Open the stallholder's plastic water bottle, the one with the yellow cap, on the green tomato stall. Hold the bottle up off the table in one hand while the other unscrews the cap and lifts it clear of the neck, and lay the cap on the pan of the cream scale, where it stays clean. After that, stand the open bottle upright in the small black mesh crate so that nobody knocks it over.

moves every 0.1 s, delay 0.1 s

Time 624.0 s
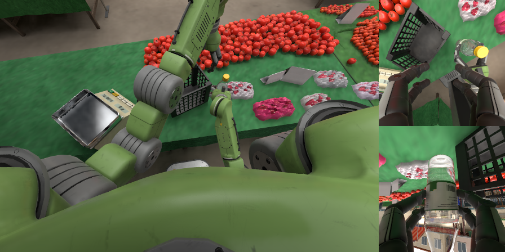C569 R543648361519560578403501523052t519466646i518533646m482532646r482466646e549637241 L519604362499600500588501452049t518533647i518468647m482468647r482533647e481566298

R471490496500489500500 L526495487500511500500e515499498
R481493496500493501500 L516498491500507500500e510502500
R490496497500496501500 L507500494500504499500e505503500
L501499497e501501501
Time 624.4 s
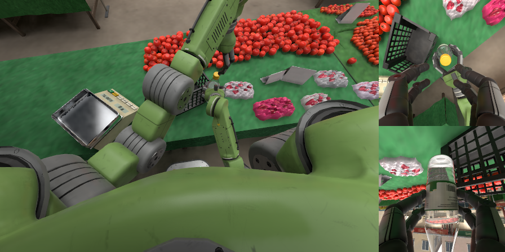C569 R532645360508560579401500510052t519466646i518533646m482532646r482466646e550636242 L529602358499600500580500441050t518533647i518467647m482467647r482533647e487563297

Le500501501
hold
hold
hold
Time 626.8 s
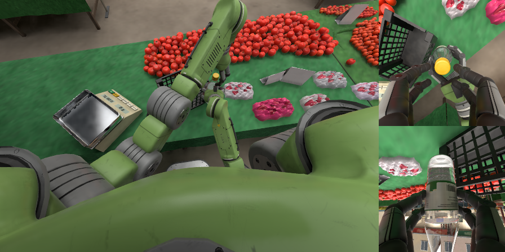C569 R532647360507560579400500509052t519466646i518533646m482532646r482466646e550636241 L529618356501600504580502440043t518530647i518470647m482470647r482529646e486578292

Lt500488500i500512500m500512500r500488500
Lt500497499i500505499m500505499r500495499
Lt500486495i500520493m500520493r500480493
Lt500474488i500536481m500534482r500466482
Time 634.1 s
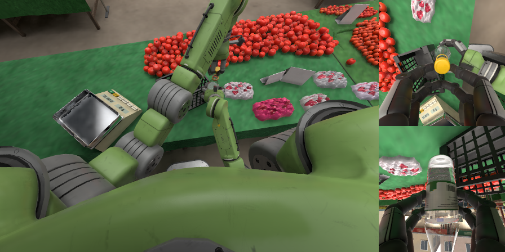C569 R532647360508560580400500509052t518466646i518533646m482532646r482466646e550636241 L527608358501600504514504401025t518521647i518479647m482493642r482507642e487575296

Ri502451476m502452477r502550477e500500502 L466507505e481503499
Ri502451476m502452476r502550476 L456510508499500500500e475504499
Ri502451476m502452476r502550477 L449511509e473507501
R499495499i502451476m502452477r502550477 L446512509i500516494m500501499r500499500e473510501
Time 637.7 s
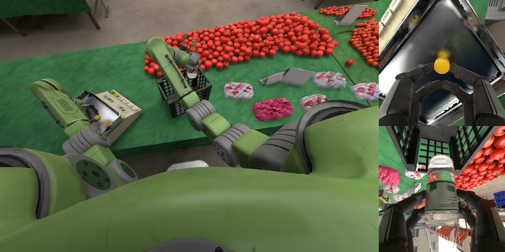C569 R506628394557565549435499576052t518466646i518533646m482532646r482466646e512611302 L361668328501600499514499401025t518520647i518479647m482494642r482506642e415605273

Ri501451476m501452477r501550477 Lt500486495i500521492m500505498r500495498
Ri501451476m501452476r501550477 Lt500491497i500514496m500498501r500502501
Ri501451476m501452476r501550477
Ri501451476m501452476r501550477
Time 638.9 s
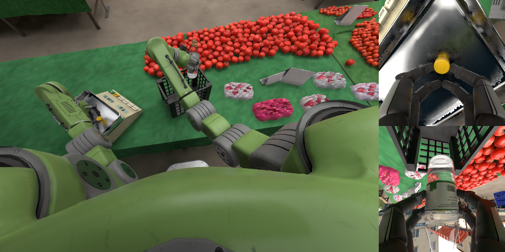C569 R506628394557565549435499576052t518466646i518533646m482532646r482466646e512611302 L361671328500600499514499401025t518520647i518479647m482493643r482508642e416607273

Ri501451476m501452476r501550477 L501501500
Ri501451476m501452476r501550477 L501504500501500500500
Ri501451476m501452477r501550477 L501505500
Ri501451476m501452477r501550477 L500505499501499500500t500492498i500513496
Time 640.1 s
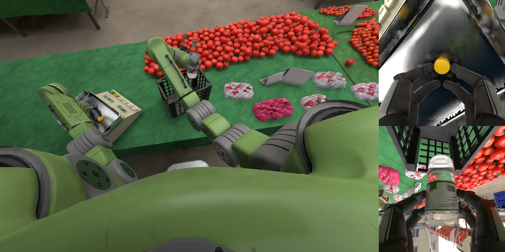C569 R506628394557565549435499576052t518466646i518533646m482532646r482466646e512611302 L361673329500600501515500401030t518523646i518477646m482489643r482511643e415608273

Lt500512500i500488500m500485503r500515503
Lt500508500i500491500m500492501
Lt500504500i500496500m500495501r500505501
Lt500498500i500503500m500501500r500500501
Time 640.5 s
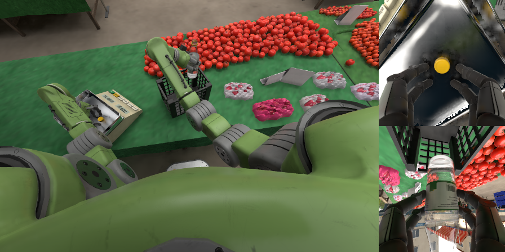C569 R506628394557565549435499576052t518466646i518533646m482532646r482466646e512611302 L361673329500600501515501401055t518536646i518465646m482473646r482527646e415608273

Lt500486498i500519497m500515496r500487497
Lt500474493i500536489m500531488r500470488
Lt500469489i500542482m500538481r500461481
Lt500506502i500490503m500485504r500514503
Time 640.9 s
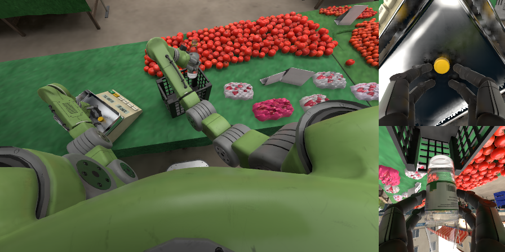C569 R506628394557565549435499576052t518466646i518533646m482532646r482466646e512611302 L361674329500600500515500401029t518525644i518480644m482484643r482516643e415608273

Lt500509503i500484504r500525508
Lt500510504i500481505
Lt500509503i500488503
Lt500506502r500504501
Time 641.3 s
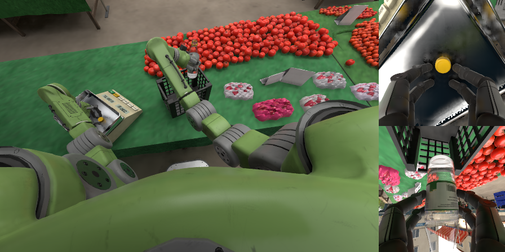C569 R506628394557565549435499576052t518466646i518533646m482532646r482466646e512611302 L361673329500600500515500401043t518529646i518471646m482474646r482526646e415608273

hold
Lt500503500i500498500
Lt500502500i500499500
hold
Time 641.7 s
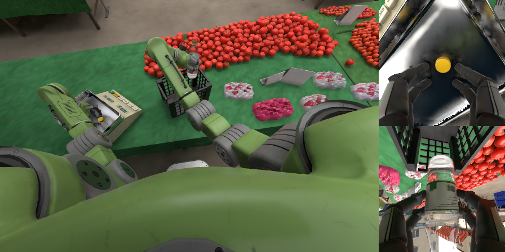C569 R506628394557565549435499576052t518466646i518533646m482532646r482466646e512611303 L361673329500600501515501401051t518533648i518466648m482470647r482530647e415608273

Lt500503500i500497500m500497500r500502500
R501502498 L502499498t500508499i500492499m500492500r500509500
R501508499 L502495498t500509499i500491499r500510500
R501518499 L501486497t500504499r500510500
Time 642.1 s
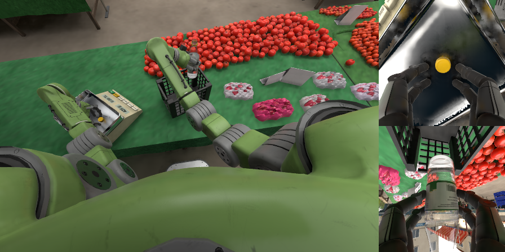C569 R506629394557565550435499576052t518466646i518533646m482532646r482466646e512611302 L361673329500600500515500401056t518536647i518465647m482467647r482532647e415608273

R502527499 L501478496t500499500i500500499r500503500
R502536498 L503471492t500497500i500503500r500499500
R501541498 L505468486
R501543498 L507466478
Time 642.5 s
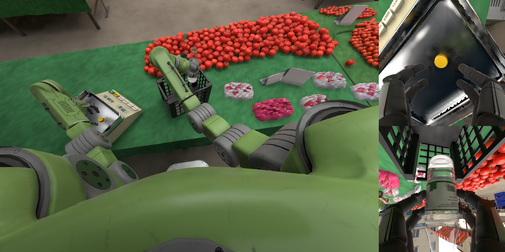C569 R506640394558565549436499576052t518466646i518533646m482532646r482466646e514615301 L362665327500600501515501401064t518540647i518460646m482462647r482540647e417606272

R501544498 L508467472t500499500
R501544498 L508470471
R500543498 L508475473
R500542499 L506482479
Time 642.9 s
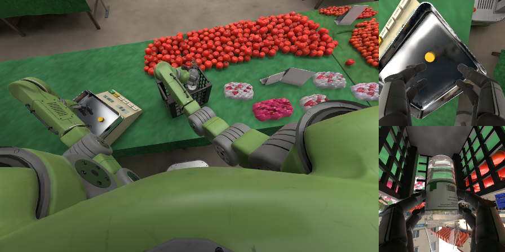C569 R506659394558565549436499577052t518466646i518533646m482532646r482466646e514619300 L364652318500600501515501401061t518538647i518461646m482462647r482538647e421602265

R500541499 L505488486
R501536499e498500503 L503493492e500500499
R500528499
R500519499
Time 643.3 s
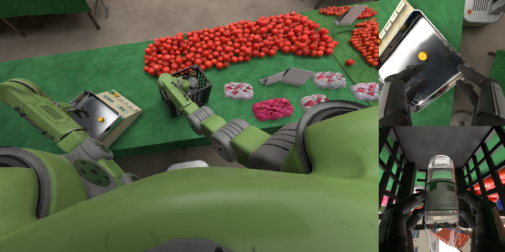C569 R506676394558565549436499577052t518466646i518533646m482532646r482466646e513619301 L366647312500600501515501401061t518538647i518462646m482462647r482538647e423600262

R500511499
R501507498
R501502499
R501500499 L501499499
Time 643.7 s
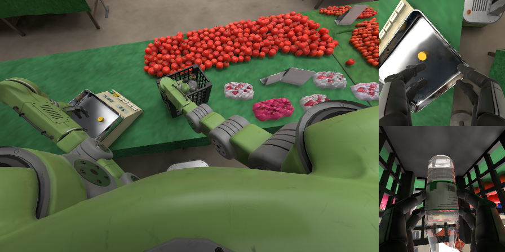C569 R506682394558565549435499576052t518466646i518533646m482532646r482466646e513618303 L366646311500600500515500401061t518538647i518462646m482462647r482538647e423600262

hold
hold
hold
hold
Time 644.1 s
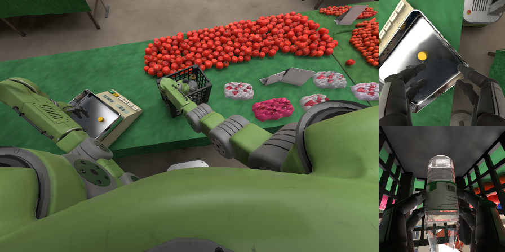C569 R506683394557565550435499576052t518466646i518533646m482532646r482466646e512617303 L366646312500600500515500401061t518538647i518462646m482462647r482538647e423600262

R502500499t500522494i501467489m501468489r501533490
Rt500504499i500494499m500494499r500506499
Rt500499500i500501500m500501500r500499500
Rt500499500i500501500m500501500r500499500
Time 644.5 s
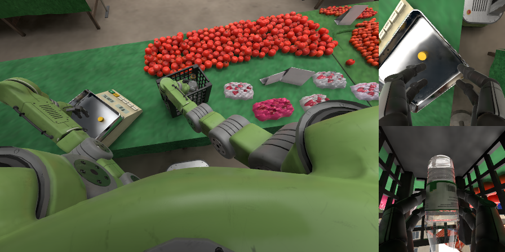C569 R506683394557565550435499576052t518465646i518534646m482533646r482466646e512617303 L366646312500600500515500401061t518538647i518462646m482462647r482538647e423600262

Rt500498500i500501500m500501500r500499500
Rt500498500i500501500m500501500r500498500
Rt500493500i500507500m500508500r500493500
Rt500491500i500511500m500511500r500491500
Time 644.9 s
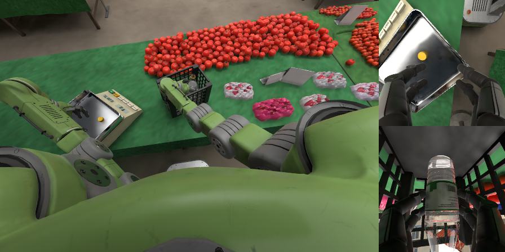C569 R506683394557565550435499576058t518462646i518537646m482535646r482463646e512617303 L366646312500600500515500401061t518538647i518462646m482462647r482538647e423600262

R501499499t500494500m500509500r500493500
Ri500504500
Rm500501500
hold
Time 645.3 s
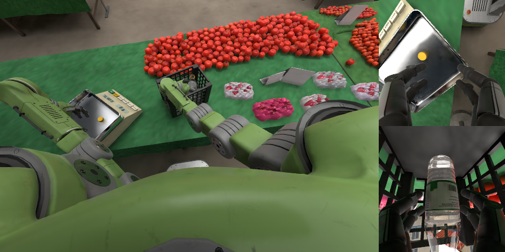C569 R506683394557565549435499576075t518455646i518546646m482545646r482455646e512617303 L366646312500600500515500401061t518538647i518462646m482462647r482538647e423600262

R501497499t500496500i500503500m500504500r500496500
R500492498
R500484497
R499473496
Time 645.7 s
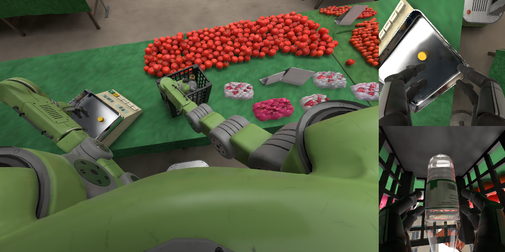C569 R506682394557565550435499576079t518452646i518548646m482547646r482453646e513618303 L366646312500600500515500401061t518538647i518462646m482462647r482538647e423600262

R498464496
R497457496
R497454495
R495453493
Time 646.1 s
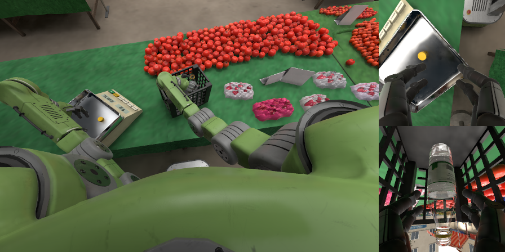C569 R504668393557566550435499576082t518451646i518549646m482549646r482452646e514620299 L366646312500600500515500401061t518538647i518462646m482462647r482538647e423600262

R491454490
R485455486
R481458482
R478462479
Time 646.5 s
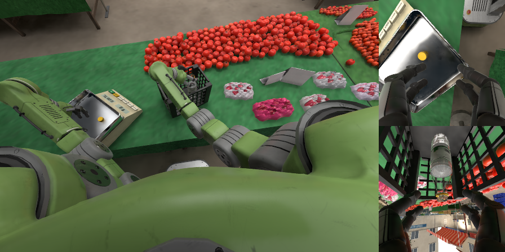C569 R500650389557566550435498576082t518451646i518549646m482549646r482452646e512618297 L366646312500600500515500401061t518538647i518462646m482462647r482538647e423600262

R480469480
R485478485
R491487491
R497494496
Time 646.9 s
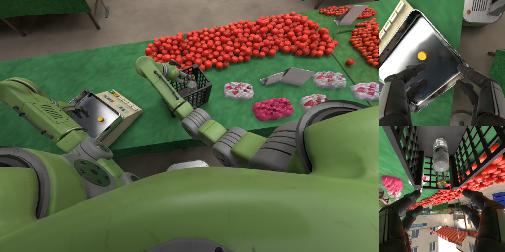C569 R492637382557565550435499576082t518451646i518549646m482549646r482452646e508614296 L366646312500600500515500401061t518538647i518462646m482462647r482538647e423600262

R500498498
hold
hold
hold
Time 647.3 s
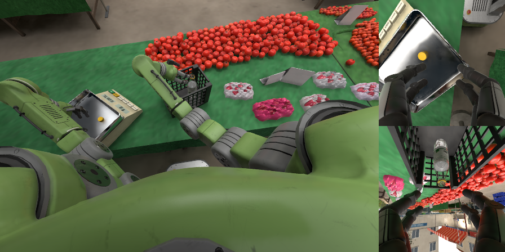C569 R491636381557565550435499576082t518451646i518549646m482549646r482452646e507613296 L366646312500600500515500401061t518538647i518462646m482462647r482538647e423600262

hold
hold
hold
hold
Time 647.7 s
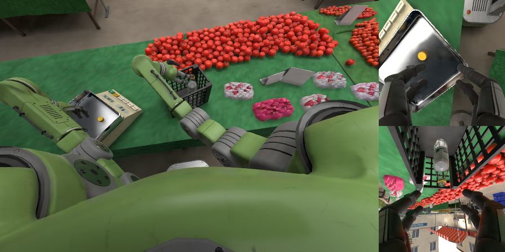C569 R491636381557565550435499576082t518451646i518549646m482549646r482452646e507613296 L366646312500600500515500401061t518538647i518462646m482462647r482538647e423600262

hold
hold
hold
hold
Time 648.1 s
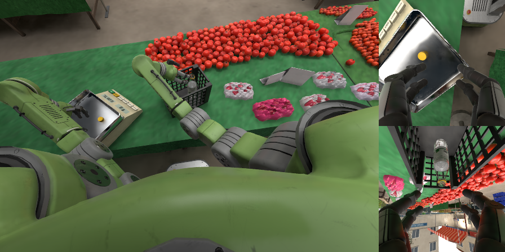C569 R491636381557565550435499576082t518451646i518549646m482549646r482452646e507613296 L366646312500600500515500401061t518538647i518462646m482462647r482538647e423600262

hold
hold
hold
hold
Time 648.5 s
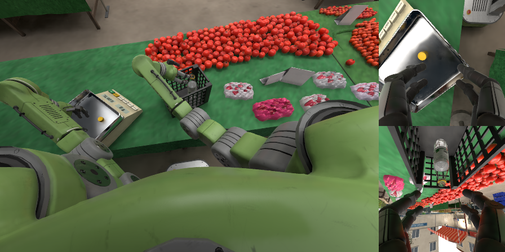C569 R491636381557565550435499576082t518451646i518549646m482549646r482452646e507613296 L366646312500600500515500401061t518538647i518462646m482462647r482538647e423600262

done
